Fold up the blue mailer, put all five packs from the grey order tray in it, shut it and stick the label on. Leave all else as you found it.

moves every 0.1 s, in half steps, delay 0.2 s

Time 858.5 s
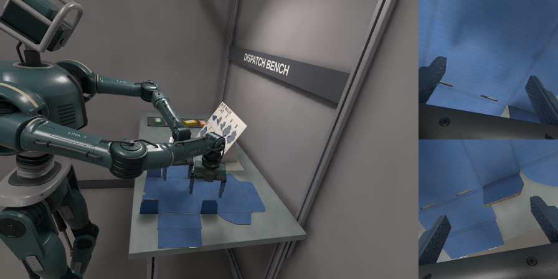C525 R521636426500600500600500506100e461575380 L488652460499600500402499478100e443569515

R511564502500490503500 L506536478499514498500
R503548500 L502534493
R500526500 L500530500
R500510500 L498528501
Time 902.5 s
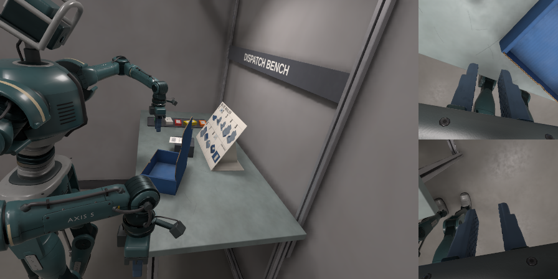C525 R477629344500600500514500401027e412570307 L453617522500600500539500408026e393550566

B500504498
B500507496
B501511493
B502515490
B503519488
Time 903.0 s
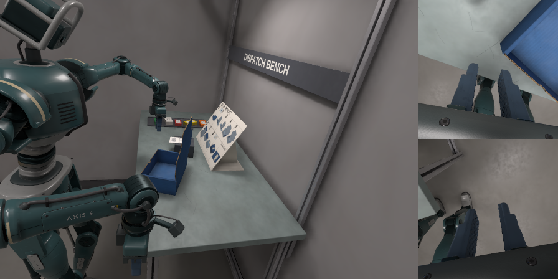C525 R476629345500600500512500401027e410570309 L454617524500600500538500407026e394550568

B503522486
B503525484
B503528482
B504531481
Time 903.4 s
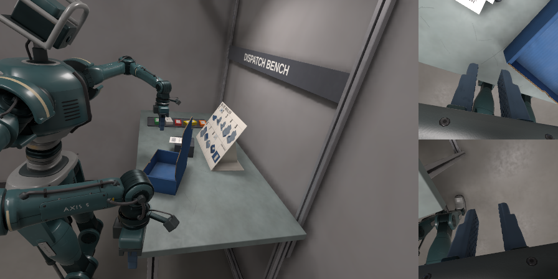C525 R472629350500600500508500400027e405570317 L457617529500600500534500406026e400550576

B505533479
B505535478
B505536477
B505537477
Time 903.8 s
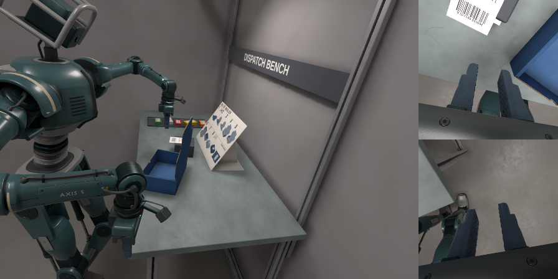C525 R466629359500600500501500400027e398570329 L464617539500600500527500404026e409550588

B505538476
B505539475
B505539475
B506538476
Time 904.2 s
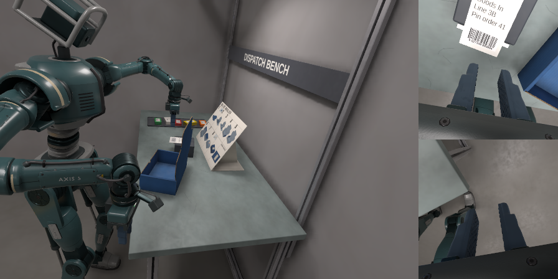C525 R461629368500600500494500400027e390570343 L472617548500600500520500402026e420550601

B506537477
B505536477
B504534478
B504532480
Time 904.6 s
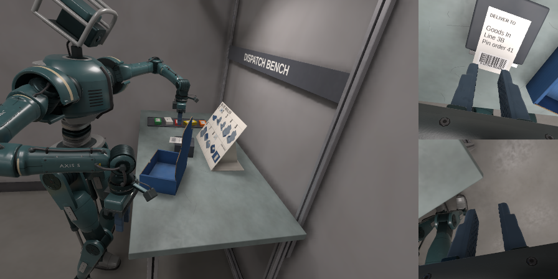C525 R456629378500600500487500401027e384570358 L480617556500600500513500401026e432550613

B504530481
B504527483
B503524485
B503521487
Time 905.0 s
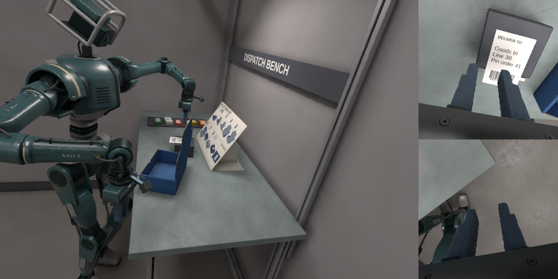C525 R453629386500600500481500402027e380570370 L487617562500600500507500400026e443550622

B502518488
B502515490
B501511493
B501506496
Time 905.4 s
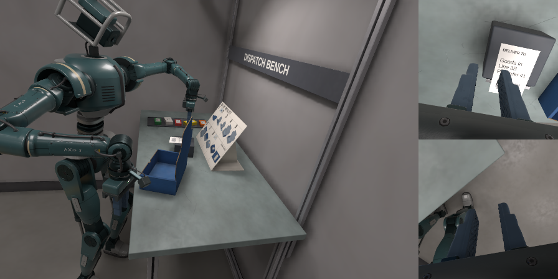C525 R452629390500600500478500402027e377570378 L490617565500600500504500400026e449550627

B500502498
hold
hold
hold
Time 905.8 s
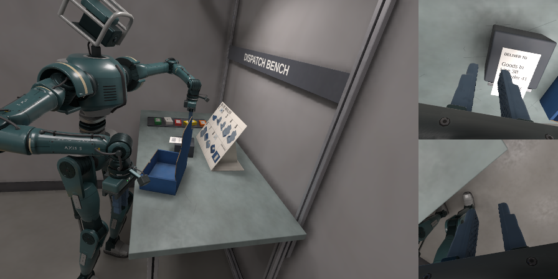C525 R451629390500600500477500403027e377570379 L491617566500600500504500400026e451550628

hold
L490502520500508500540
L480504543500516500500
L468510564500522500500
L464514578500526500500
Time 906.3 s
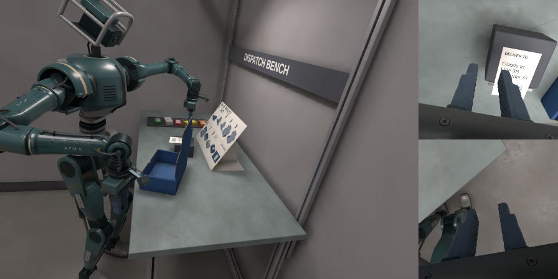C525 R451629390500600500477500403027e377570379 L489617570500600500498500400039e446552631

L460516586500530500500
L458516590500532500500
L456518591501534502500
L458518590501534502500
